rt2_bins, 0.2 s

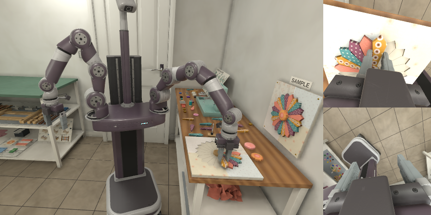R 93 -393 128, 0 0 -100, -56 -83 0, 94. L 481 388 50, 0 1 -100, -33 -95 -1, 24. Base. Camera 1017 -108 576, -88 29 -38, 30 95 3

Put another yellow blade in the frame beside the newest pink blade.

0 128 128 128 128 128 128 0 128 129 122 126 127 128 205 128 128 128
